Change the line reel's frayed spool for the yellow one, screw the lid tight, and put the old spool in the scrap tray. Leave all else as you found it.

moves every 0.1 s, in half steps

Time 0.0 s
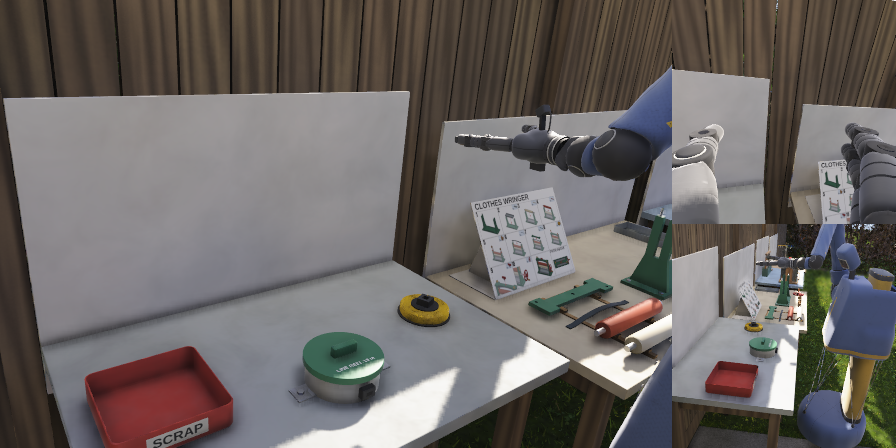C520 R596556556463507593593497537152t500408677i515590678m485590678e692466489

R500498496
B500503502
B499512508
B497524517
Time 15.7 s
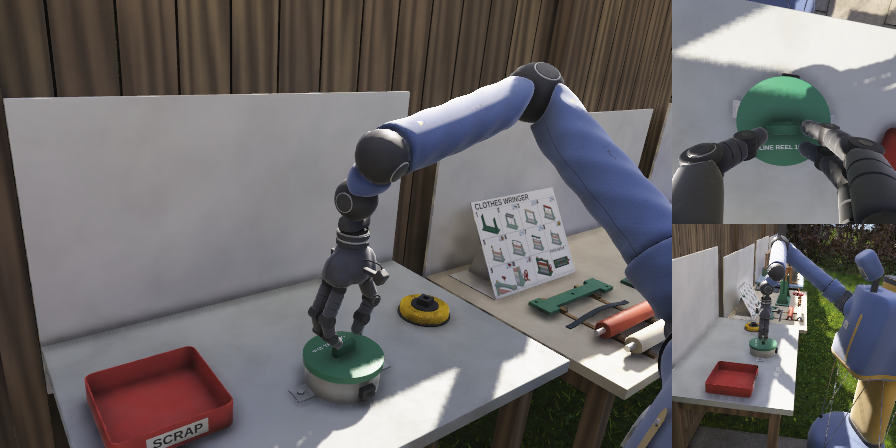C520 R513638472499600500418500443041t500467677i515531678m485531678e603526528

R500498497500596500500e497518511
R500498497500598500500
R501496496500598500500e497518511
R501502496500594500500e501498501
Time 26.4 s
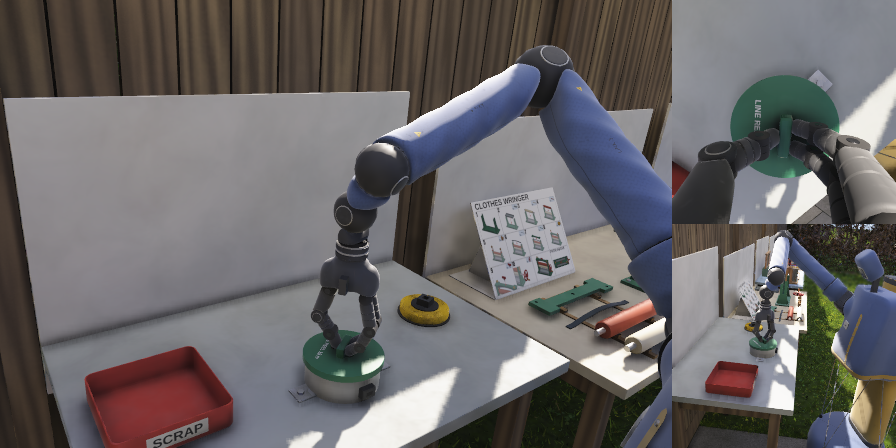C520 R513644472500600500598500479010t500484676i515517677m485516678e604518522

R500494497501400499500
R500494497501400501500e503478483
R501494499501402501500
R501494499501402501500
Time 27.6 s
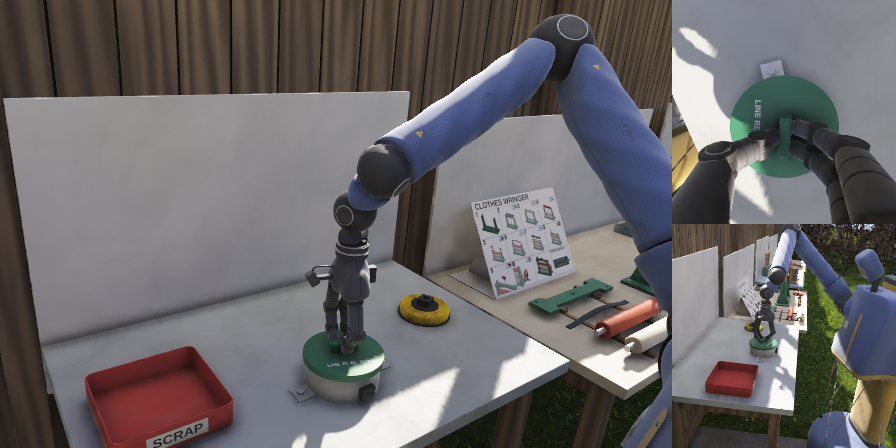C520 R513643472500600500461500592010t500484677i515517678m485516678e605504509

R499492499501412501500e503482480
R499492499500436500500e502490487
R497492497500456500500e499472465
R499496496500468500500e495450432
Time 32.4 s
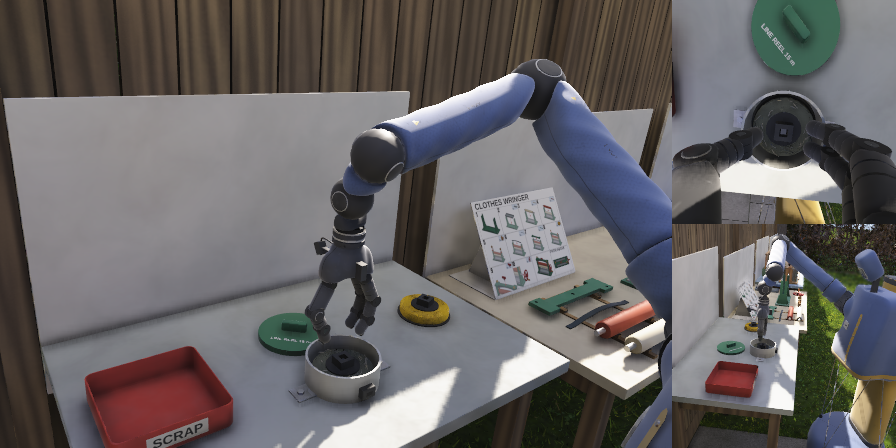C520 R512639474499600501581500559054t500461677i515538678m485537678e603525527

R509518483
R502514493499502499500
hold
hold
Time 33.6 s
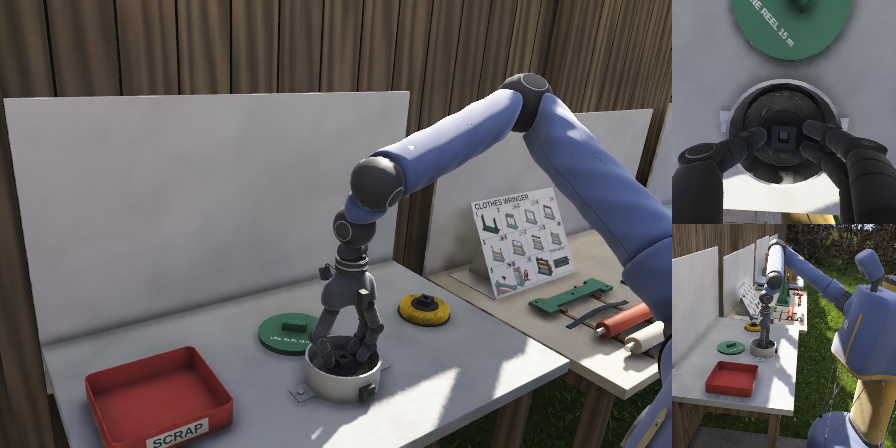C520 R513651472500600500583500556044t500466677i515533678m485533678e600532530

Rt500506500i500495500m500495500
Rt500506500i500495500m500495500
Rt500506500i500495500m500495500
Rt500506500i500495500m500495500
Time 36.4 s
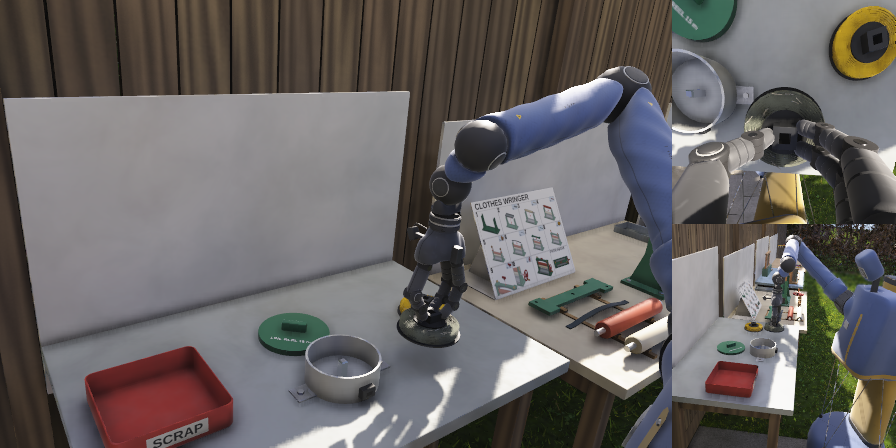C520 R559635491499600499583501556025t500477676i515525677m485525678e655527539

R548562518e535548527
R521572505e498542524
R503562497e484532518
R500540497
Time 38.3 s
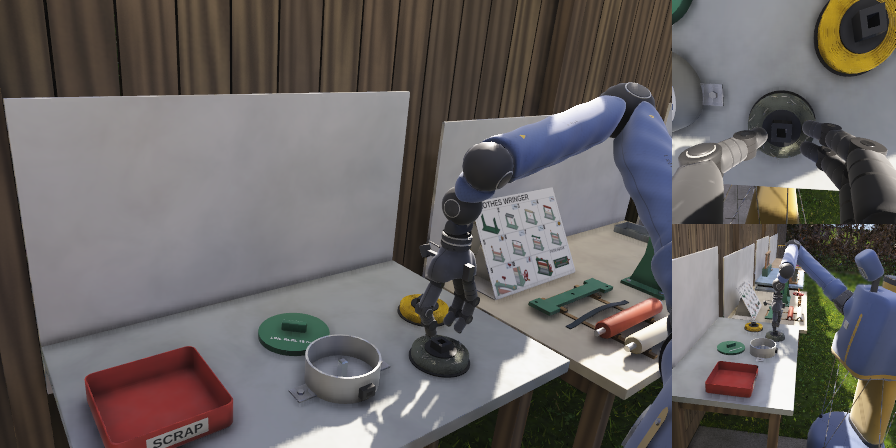C520 R565644496500600500583501556048t500464677i515535678m485535678e661534543

R501478591e545524509
R501494608i500501500e542532512
R502496609e535512502
R502494606e531494492
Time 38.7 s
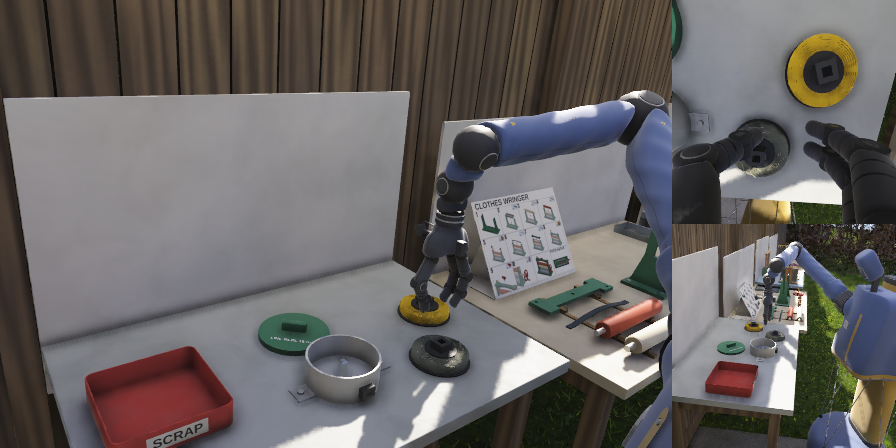C520 R566641517500600498583501556054t500461677i515537678m485538678e670538544

R501492605e524498496
R501496599e514512503
R501498591e508516506
R502504562e504514507
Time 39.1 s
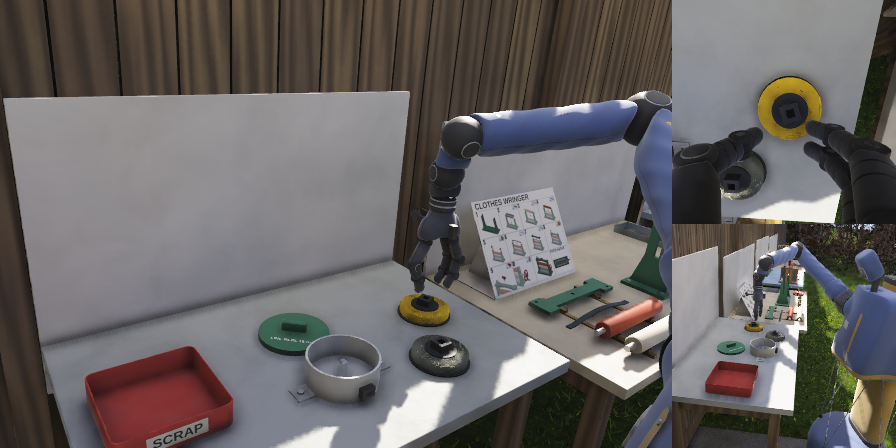C520 R566641539500600498583501556054t500461677i515537678m485538678e674538544

R499508531e500510506
R500508508
R500502500
hold
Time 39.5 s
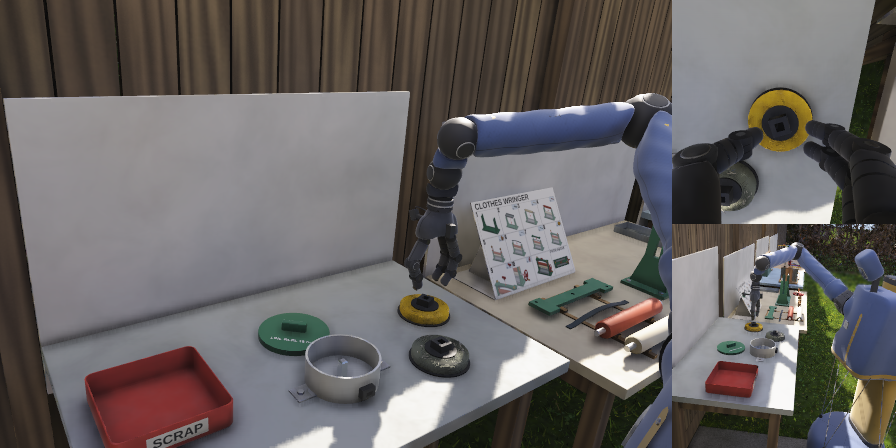C520 R566642543500600499583500556054t500461677i515537678m485538678e673539544

hold
R499502496500492500500
R497506494500482500500
R496514493503464500500
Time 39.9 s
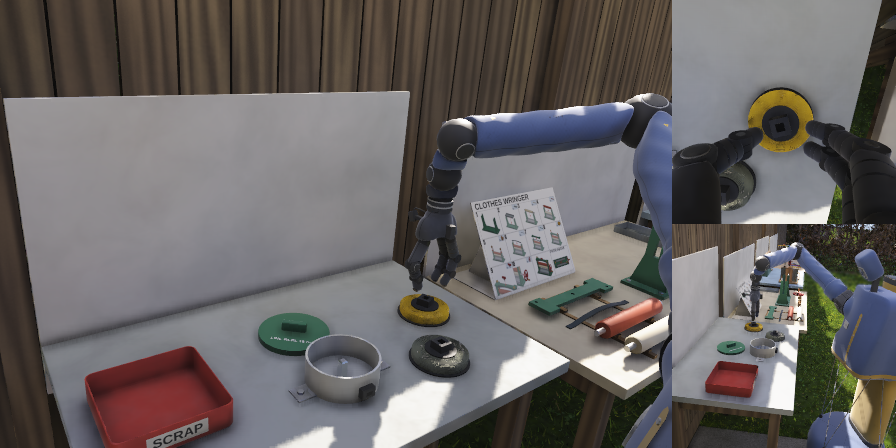C520 R566643543500600499579500561054t500461677i515537678m485538678e673539544

R494522491503454500500
R496530493500462500500
R497534494500476500500e496512507
R500528497501488501500
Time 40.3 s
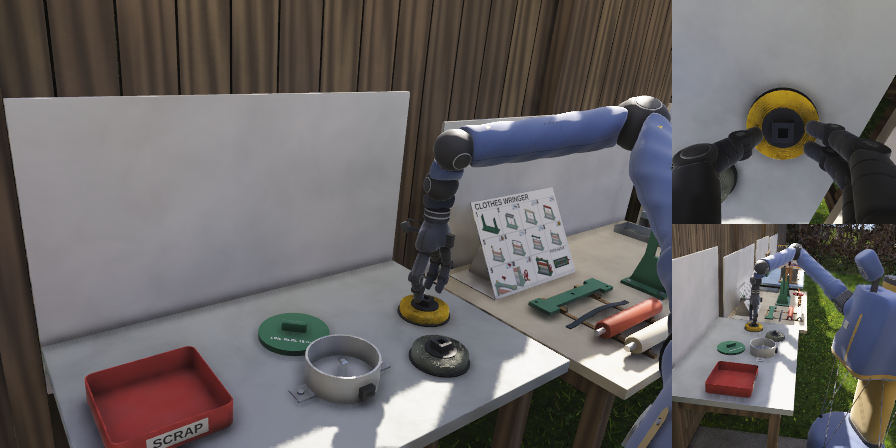C520 R565650542500600500560500580054t500461677i515537678m485538678e671541545

R501518496
R501508496500500500500
R500502497
hold
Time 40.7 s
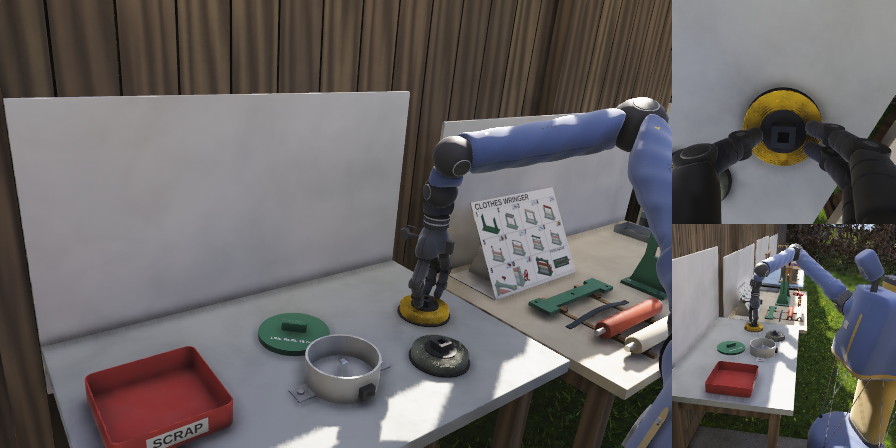C520 R565653542500600500559500581054t500461677i515537678m485538678e671542546

hold
R500498497t500504500i500496500m500496500
R499500496t500505500i500495500m500495500
Rt500505500m500495500
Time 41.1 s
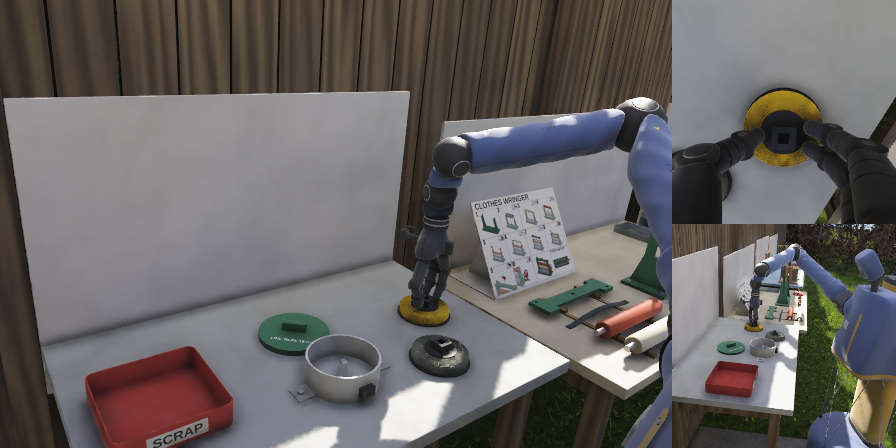C520 R565653542500600500559500581047t500465677i515534678m485534678e670542546

Rt500505500i500495500m500495500
Rt500505500i500496500m500495500
Rt500505500i500496500m500495500
Rt500505500i500496500m500495500
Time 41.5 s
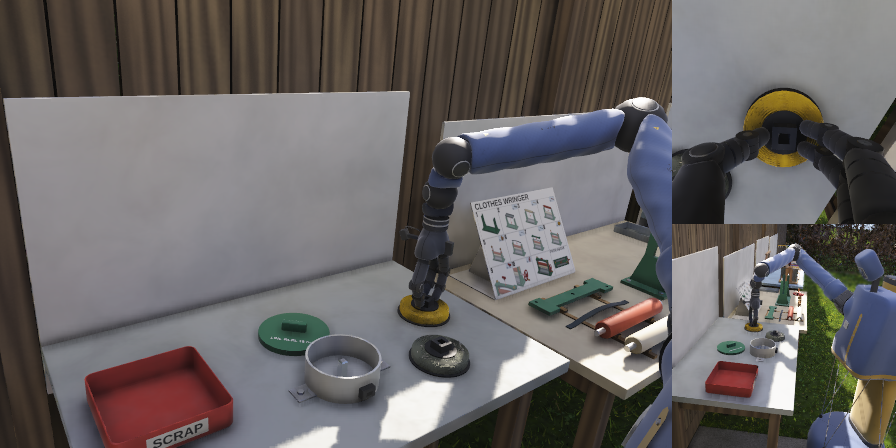C520 R565653542500600500559500581036t500470677i515529678m485529678e670542546

Rt500505500i500496500m500495500
Rt500505500i500496500m500495500
Rt500505500i500496500m500495500
Rt500499500i500496500m500500499
Rt500505498i500497499m500496498
Rt500515494i500490497m500488496
Rt500525490i500484494m500481494
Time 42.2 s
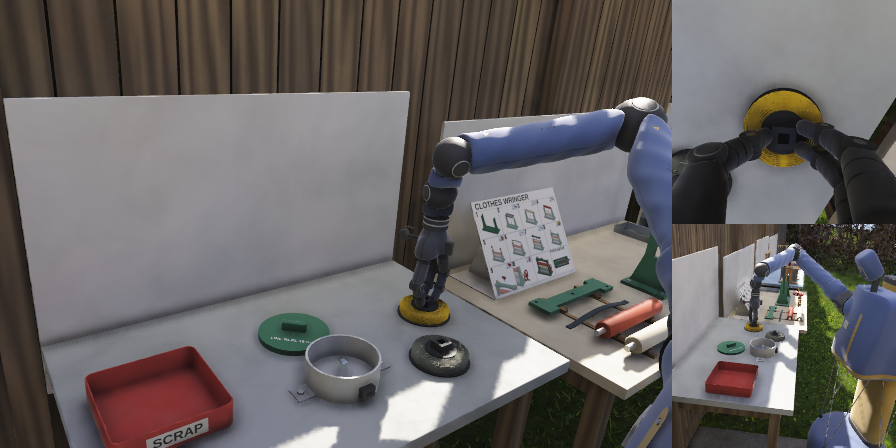C520 R565653542500600500559500581027t500475676i515524678m485524677e670542546

Rt500527489i500482493m500480493
Ri500482493
R501494496t500525489
R501484496i500481493
R500466497
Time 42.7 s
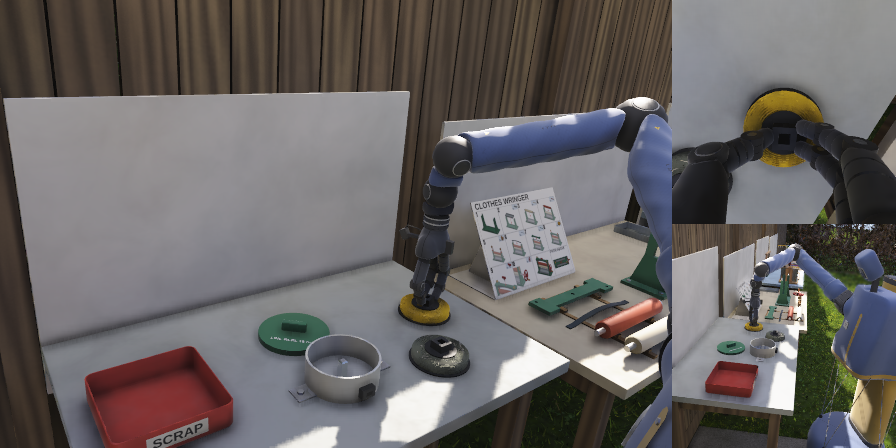C520 R565652542500600500559500581026t500476676i515524677m485524677e671542546

R500438497
R496414490e507466482
R477408464500504500500e486454477
R456422437500508500500e459450478
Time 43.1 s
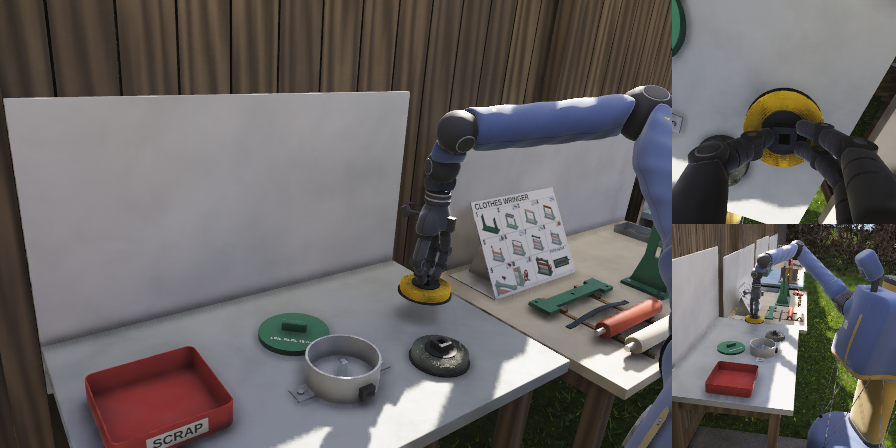C520 R562635537499600500560500580026t500476676i515524677m485524677e671535542

R438456415499512499500e434458483
R429484404499514499500e421466487
R427500398500514500500e413474487
R425498397500514500500e411478486
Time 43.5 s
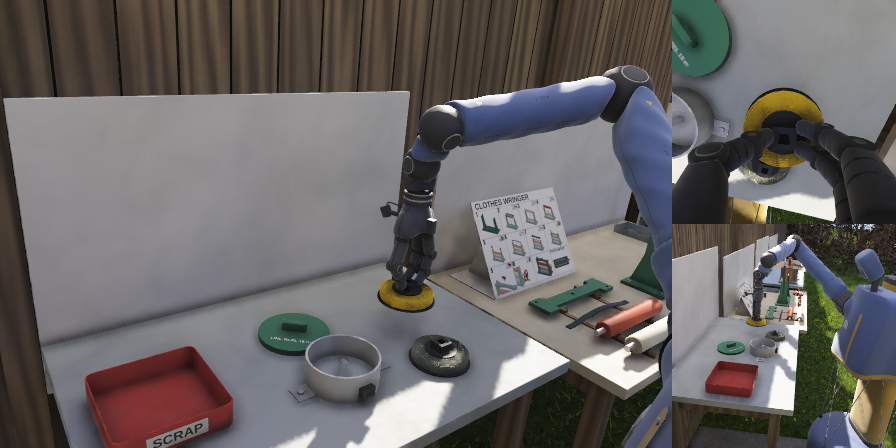C520 R547632518500600501568499573026t500476676i515524677m485524677e654525538

R427498396499514501500e410482484
R427498396499514501500e410482482
R427500396499514501500e407484479
R425500397499514501500e404488473
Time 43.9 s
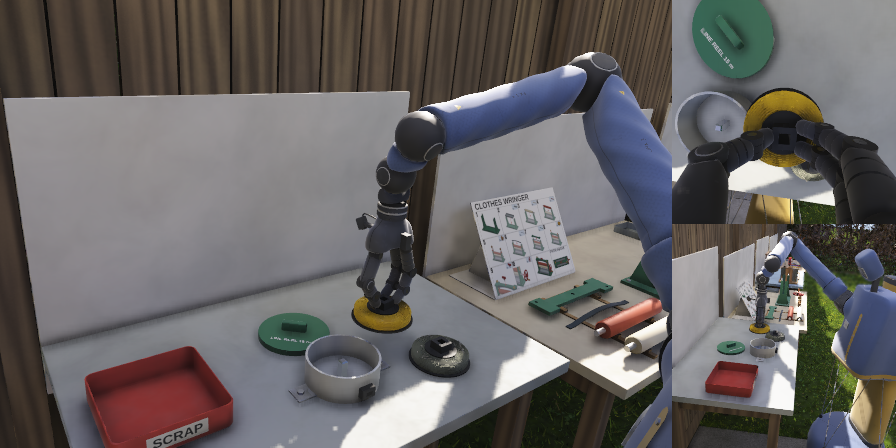C520 R531633496501600501575499566026t500476676i515524677m485524677e633520533

R425498397499514501500e404492470
R427498398499514501500e406494469
R434502408499514501500e414498469
R445506423499512501500e425504475
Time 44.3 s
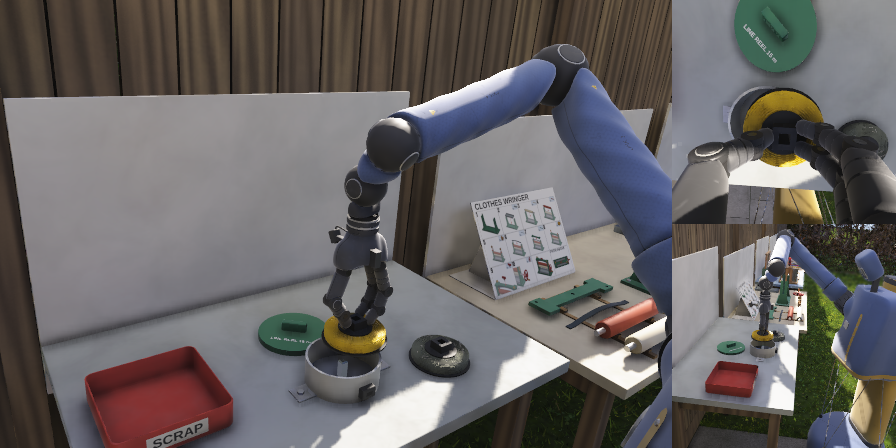C520 R516634476501600501581499558026t500476676i515524677m485524677e612517524

R465514453e453512489
R485520479e476516504
R499516493e494514508
hold
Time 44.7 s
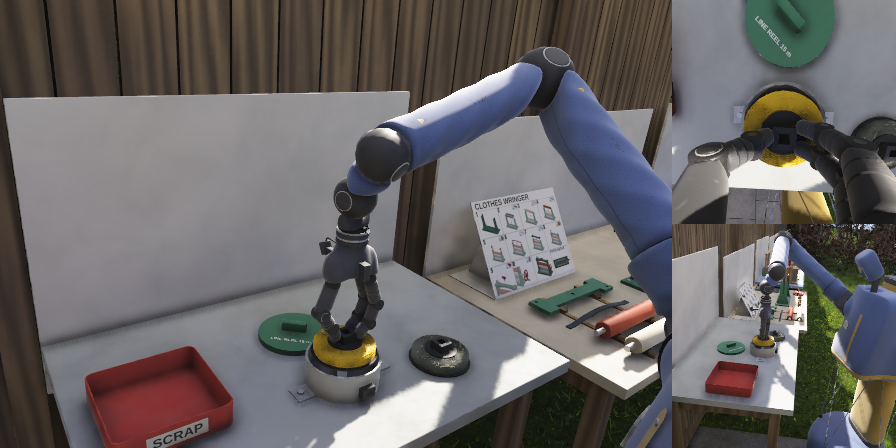C520 R513637472500600500582500557026t500476676i515524677m485524677e605519523

hold
hold
R499506499499502501500
R497516500
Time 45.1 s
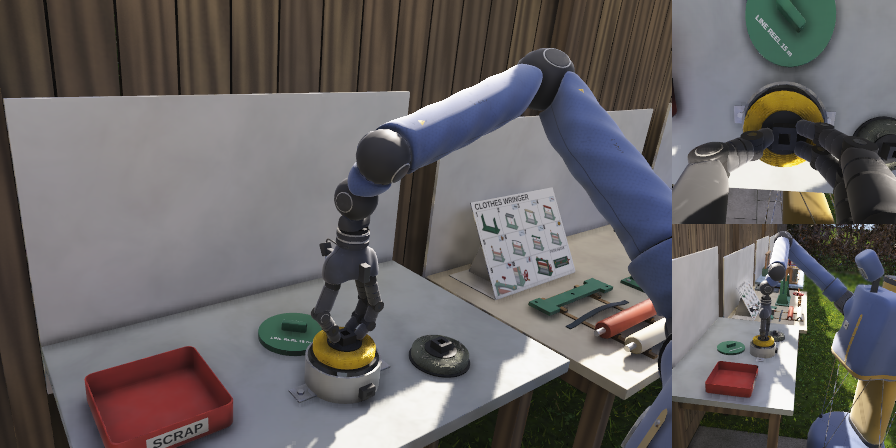C520 R513638472500600500583501556026t500476676i515524677m485524677e605519523

R499520501500502500500
R500520497
R501516496
R500512497
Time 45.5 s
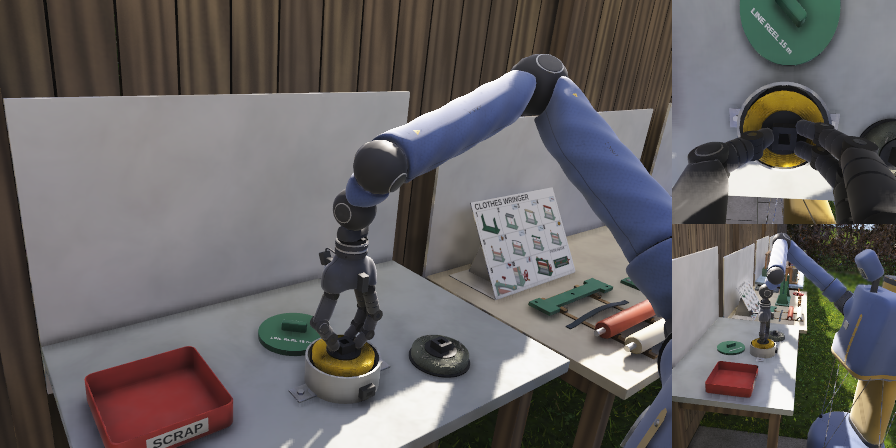C520 R512643472500600500583500556026t500476676i515524677m485524677e603522525

R500506497
hold
hold
hold
R500506497
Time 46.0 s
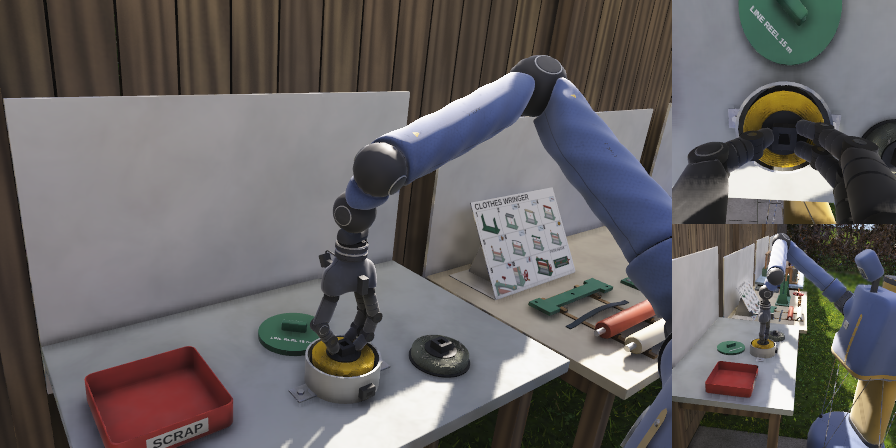C520 R512644472500600500583500556026t500476676i515524677m485524677e603523525

R500516497
R500526497
R499530499e487516507
R499524499e490512504
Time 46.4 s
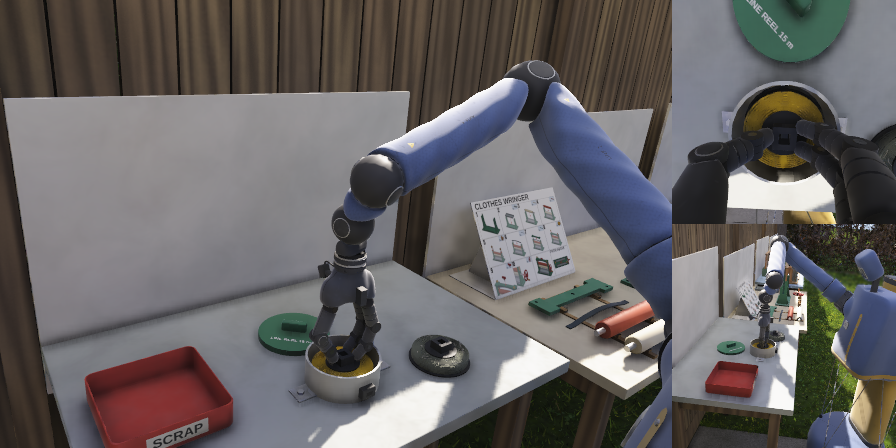C520 R512650472500600500583500556025t500476676i515524677m485524677e601526526

R500514497
R500506497
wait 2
R500500500t500513496i500490497m500490497
R500498500t500499500i500499500m500499500
Rt500499500i500501500m500501500
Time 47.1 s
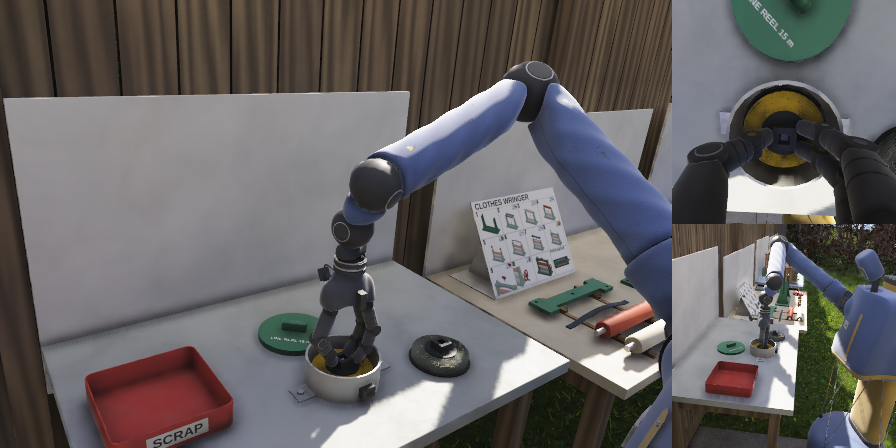C520 R512651472500600500583500556028t500474676i515525678m485525678e600526526

R500496497t500498500i500503500m500503500
R500484497t500497500i500504500m500504500
R500468500t500501500i500500499m500499500
R497446506500494500500t500495500i500503500m500503500
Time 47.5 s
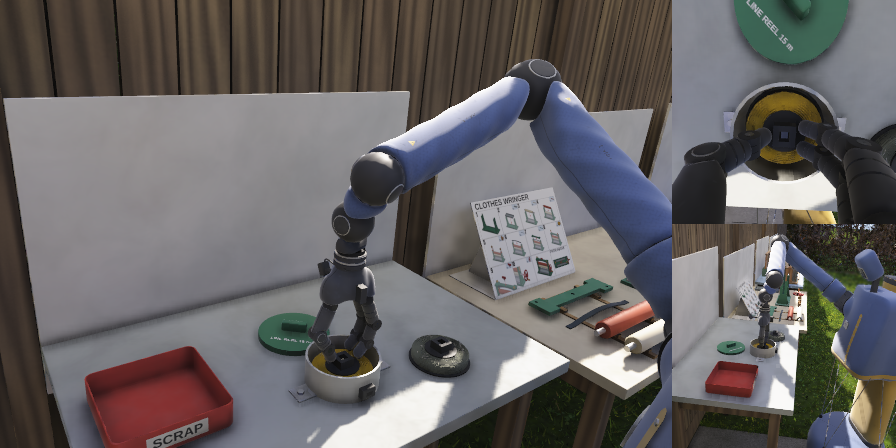C520 R512647473500600500583500556032t500473676i515528677m485527678e601525526

R487434518500486500500
R467452546500468500500t500495500i500503501m500504500e507478487
R448484573501450499500i500502501e490490487
R436500587501442499500e479500490
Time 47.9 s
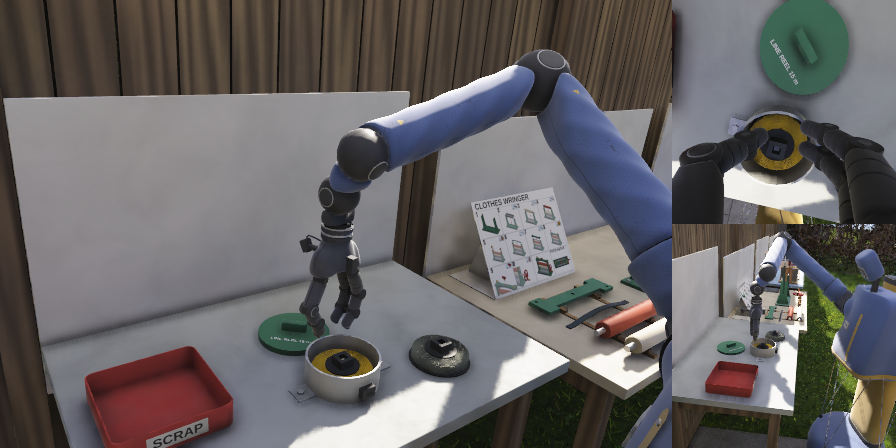C520 R504640485500600499565500576040t500468676i515531678m485531678e603520523

R436502589501440501500i500501500e476502490
R439500587501440501500
R442502584501442501500
R449516571503450503500e465534506
